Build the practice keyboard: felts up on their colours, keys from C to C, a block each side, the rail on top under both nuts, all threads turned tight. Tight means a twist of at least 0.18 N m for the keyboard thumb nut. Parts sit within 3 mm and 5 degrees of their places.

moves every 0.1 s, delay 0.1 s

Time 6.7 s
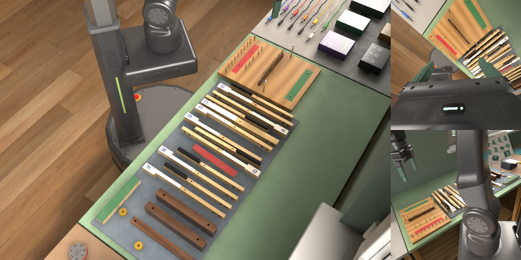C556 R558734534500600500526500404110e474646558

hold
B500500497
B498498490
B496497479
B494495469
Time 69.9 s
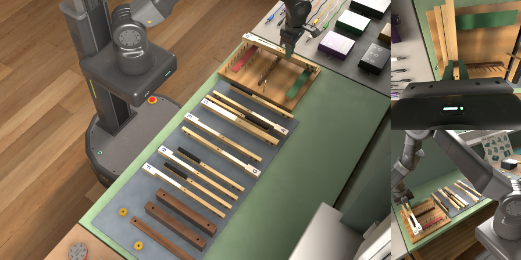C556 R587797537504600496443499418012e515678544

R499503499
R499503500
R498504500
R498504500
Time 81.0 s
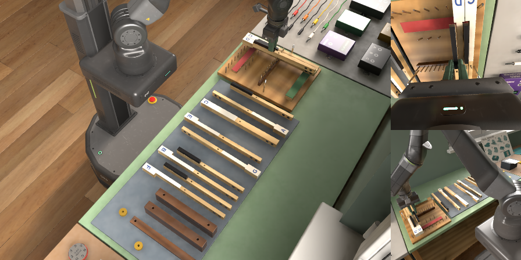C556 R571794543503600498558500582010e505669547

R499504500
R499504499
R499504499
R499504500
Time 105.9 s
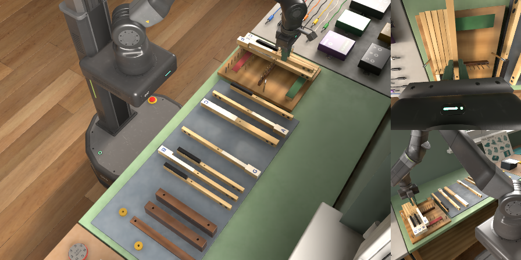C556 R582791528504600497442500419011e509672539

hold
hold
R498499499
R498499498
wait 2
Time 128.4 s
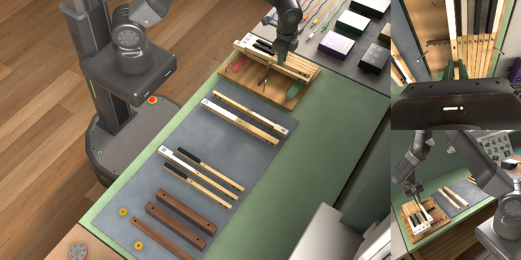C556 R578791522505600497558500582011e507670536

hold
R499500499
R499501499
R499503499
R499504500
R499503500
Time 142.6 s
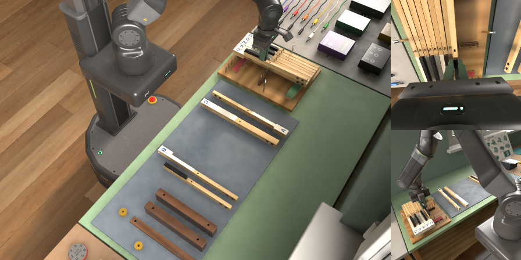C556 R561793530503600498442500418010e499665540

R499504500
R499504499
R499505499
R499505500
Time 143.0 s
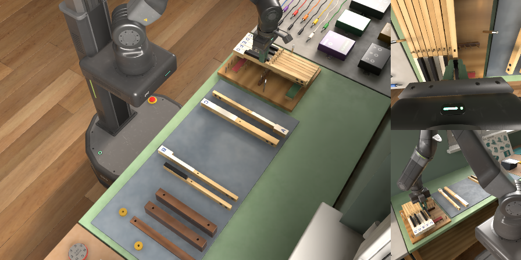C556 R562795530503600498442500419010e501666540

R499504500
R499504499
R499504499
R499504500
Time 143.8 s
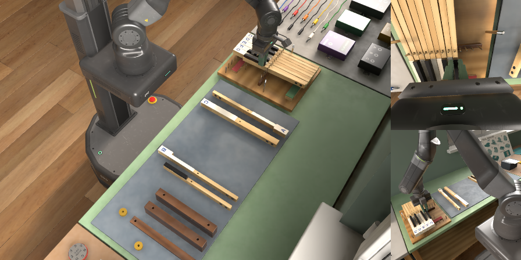C556 R561800530503600498442500419010e504668540

hold
R499499499500500500510
R499499499500500500505
hold
hold
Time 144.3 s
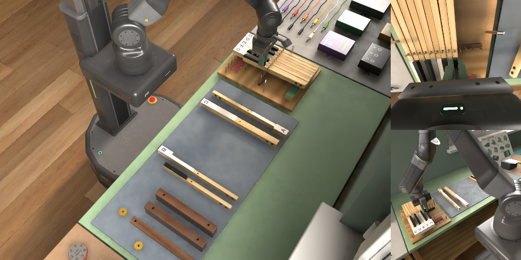C556 R561800530503600498442500418013e504668540

hold
hold
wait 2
R499487499
R498475498500499500500
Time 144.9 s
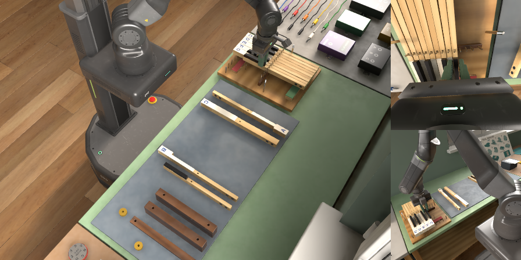C556 R561800529503600498442500419015e504668540

R495476493500496500500
R493484489500491500500
R493491489500481500500
R493496490500472500507
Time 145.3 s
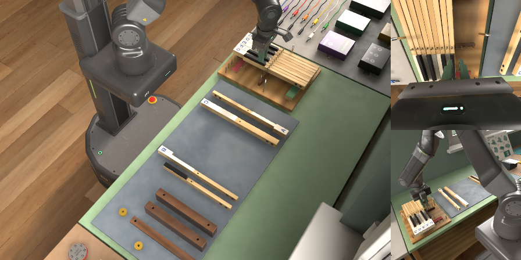C556 R560790526503600498452500413015e496662537

R493498489500468500500
R492499487500468501500
R491500486500468501500
R491500486500467500500
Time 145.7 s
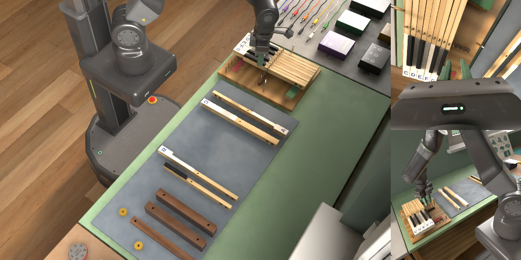C556 R557790521503600500498500400022e495661534

R491499486500467500500
R492499486500467500500
R492499485500467500500
R491499486499468500500
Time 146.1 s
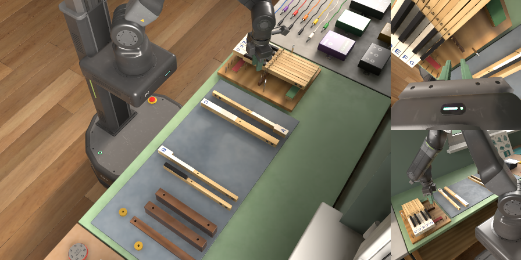C556 R554790516502600501542500409022e494661531

R491499486499468500500
R491499486499467501500
R491500486499467501500
R491500486500468500496
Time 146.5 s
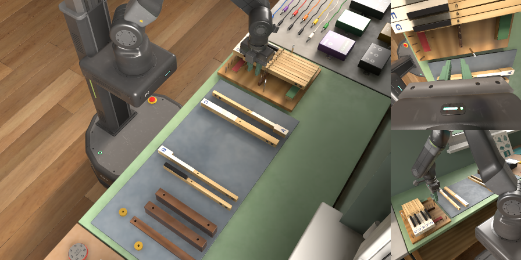C556 R550790508501600501584500446022e493660528

R491499486500468500500
R491499486499467500500
R492499486499467500500
R492499486500468500500
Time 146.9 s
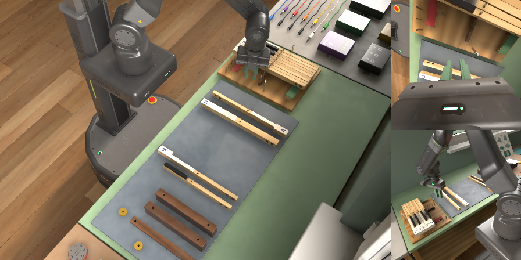C556 R546790502500600501600500493018e492660525

R491499486500468500500
R491500486499467499500
R492500486499467499500
R492499486500468500500
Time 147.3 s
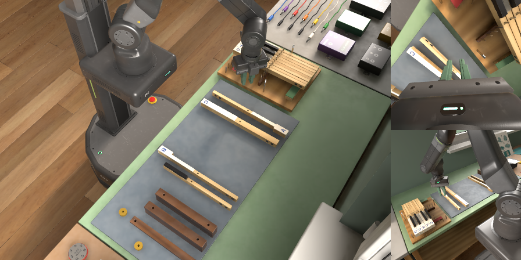C556 R543790496500600501590500543018e490659522

R492499487500468500500
R492500487499471499500
R491505486499481500500
R490512484500492500500
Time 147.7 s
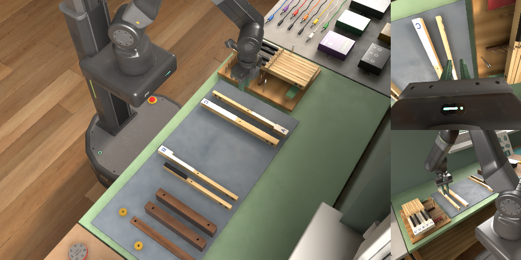C556 R540790491500600500565500576018e489659519

R492519488
R496522494
R498522498
R499519500
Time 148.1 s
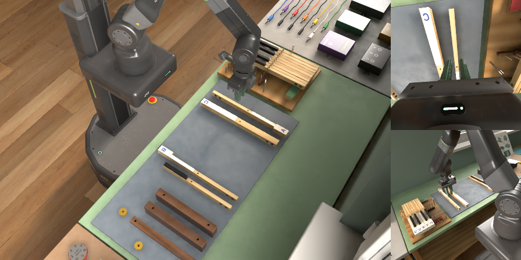C556 R537799485500600500560500580018e496664514

R499511500
hold
hold
hold
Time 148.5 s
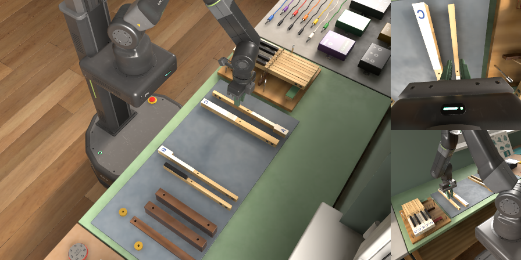C556 R537803485500600500560500580018e498665514

hold
hold
R500499501
hold
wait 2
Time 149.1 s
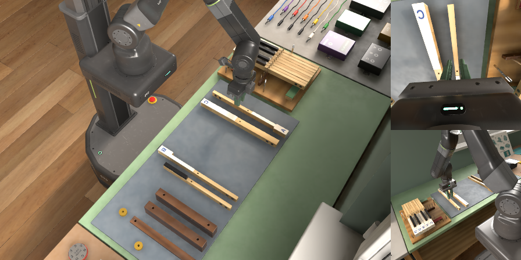C556 R537803485500600500560500580018e498665514

R499505500
R499510500
R500511500
R500509500
R499507500
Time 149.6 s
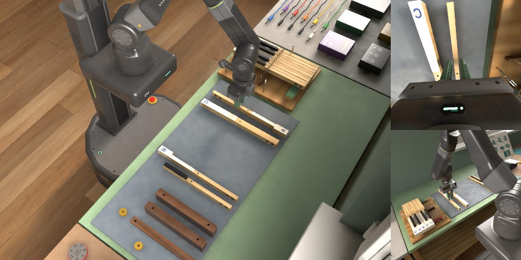C556 R537807485500600500560500580018e502668513

R499507500
hold
hold
R499499501500500500482
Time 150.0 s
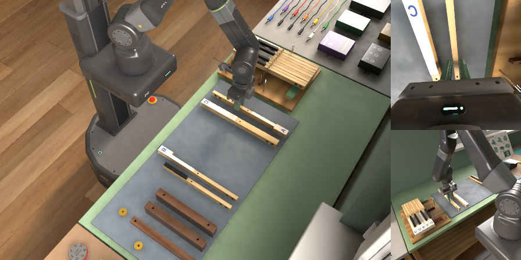C556 R537810485500600500560500580018e503669512

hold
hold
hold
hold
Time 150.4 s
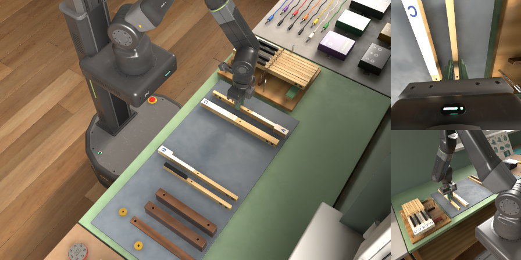C556 R537810486500600500560500580011e503669512

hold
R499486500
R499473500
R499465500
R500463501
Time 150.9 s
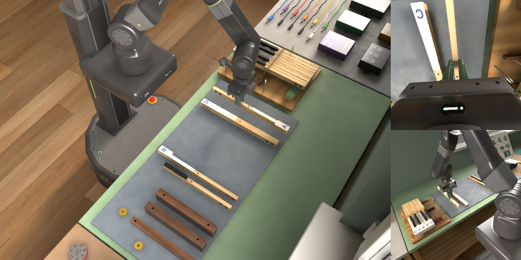C556 R537800485500600500560500580012e496664515

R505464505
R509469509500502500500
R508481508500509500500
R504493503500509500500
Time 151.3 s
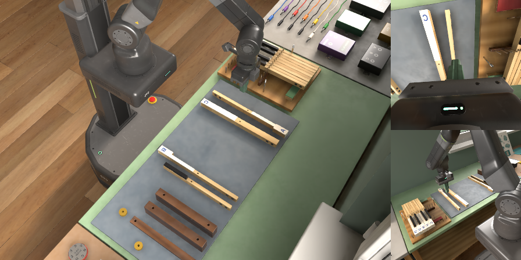C556 R540787488500600500565500576000e488658519

hold
hold
R494503497500495500518
R489507494500492500500
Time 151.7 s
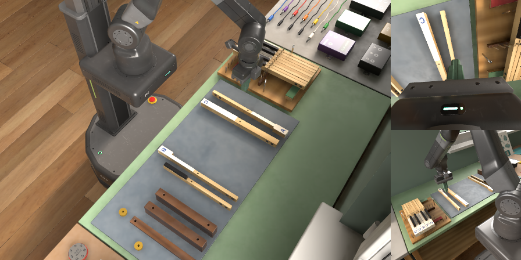C556 R540788488500600500565500576000e488658518

R490514494500494500500
R494520496
R497522498
R498522500
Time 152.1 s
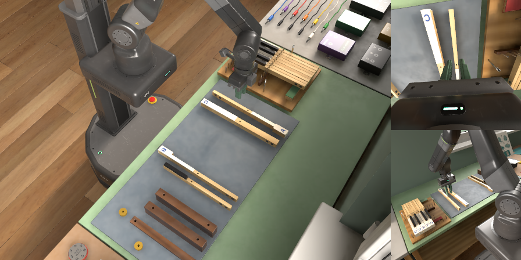C556 R537796486500600500561500580018e493661516

R499520500
R499517500
R499510500
hold
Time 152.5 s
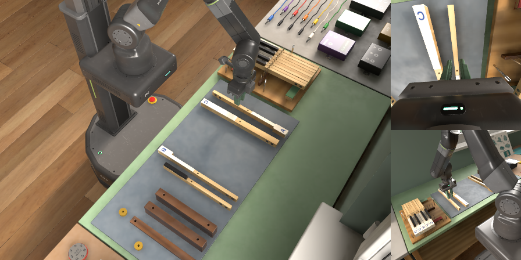C556 R537803486500600500561500580018e498665514

hold
hold
R499504500
R500509500
R500510500
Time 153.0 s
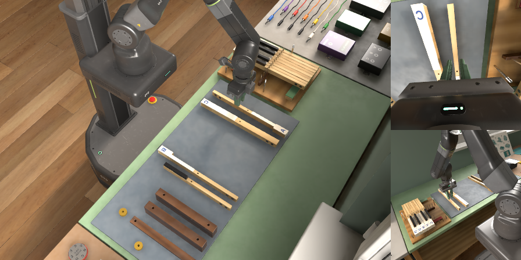C556 R537805486500600500561500580018e500667514

R499508500
R499507500
R499507501
R499504501
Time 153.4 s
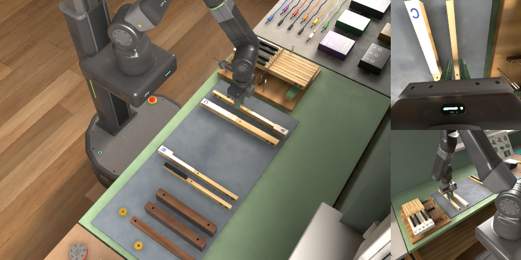C556 R537809486500600500561500580018e503669513

hold
R499499500
R499499500500499500482
hold
hold
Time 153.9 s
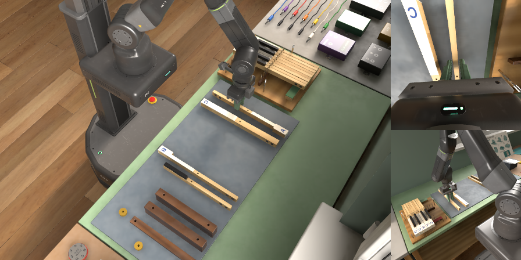C556 R537809486500600500560500580016e503669513

hold
hold
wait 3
R499487500
R499473500
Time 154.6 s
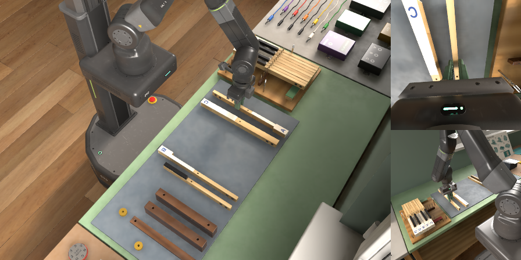C556 R537807486500600500560500580011e501668513

R499465500
R500463501
R505464505
R509468508500502500500
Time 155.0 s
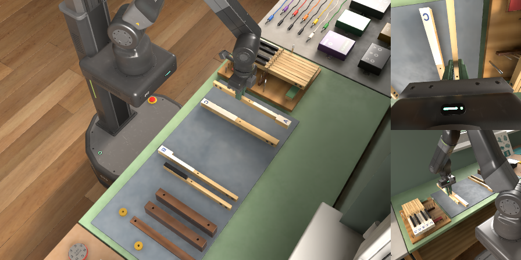C556 R538792487500600500560500580011e490660517

R509480508500513500500
R508490507500524500500
R507496507501530500500
R507497508501532500500
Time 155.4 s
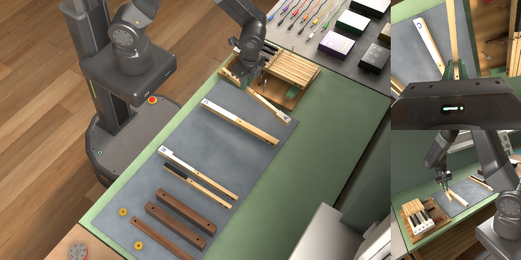C556 R542786490500600500582500557011e488658520

R509498508500532500500
R510499509500532500500
R510499510501533500500
R511499510501533500500
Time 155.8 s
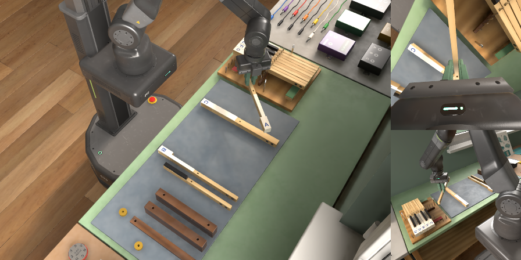C556 R547785494500600501600500510011e490659521

R511499510501532500500
R511499510500532500500
R511499510500533499500
R510499510501533499500
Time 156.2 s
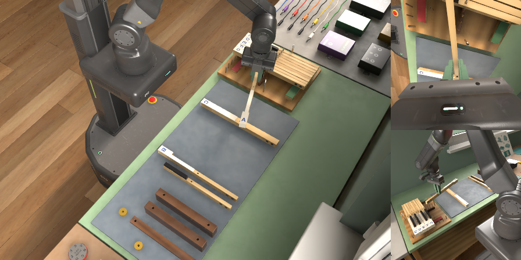C556 R552785498501600502592500460011e492660523

R510499510501532500500
R511499510501532500500
R511499510500533499500
R511499510500533499500
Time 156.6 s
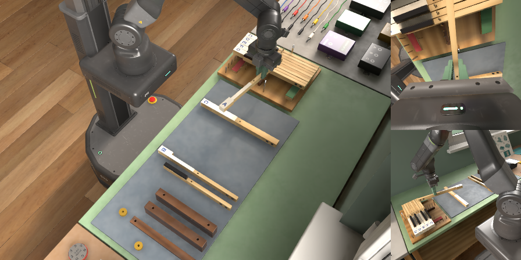C556 R557785503502600502561500420011e495661525

R511499510500533499500
R511499510501532499500
R511499510501532499500
R510499509500533500500
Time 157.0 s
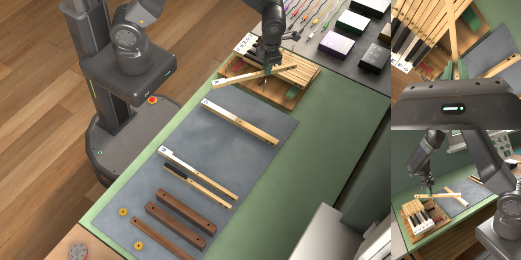C556 R563785507504600501514500401011e497663528

R510499509500533500500
R510499510500532499500
R510499509500532499500
R510500509500531499500
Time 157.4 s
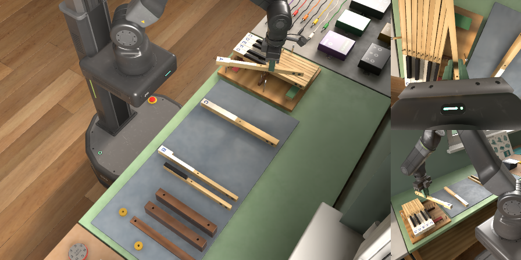C556 R568785512504600498464500407011e499664530

R510502510500523499500
R512504511500513499500
R510509509500506500500
R506513506
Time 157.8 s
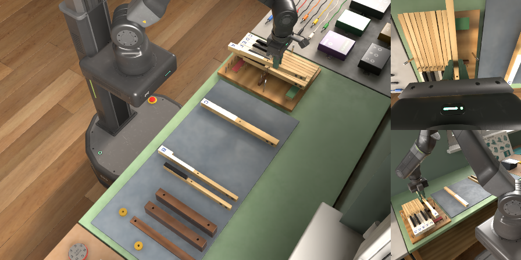C556 R573788516504600497443500418011e504667533

R503508503
hold
hold
hold
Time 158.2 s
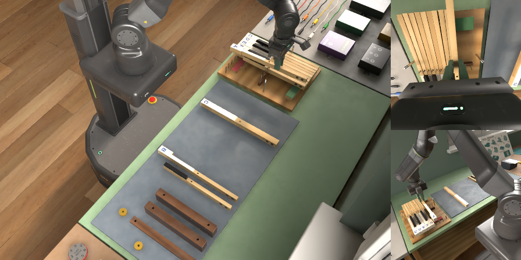C556 R574791517504600497443500418011e506669533

hold
R498499500500501500500
R498500499
R498502499
R498503500
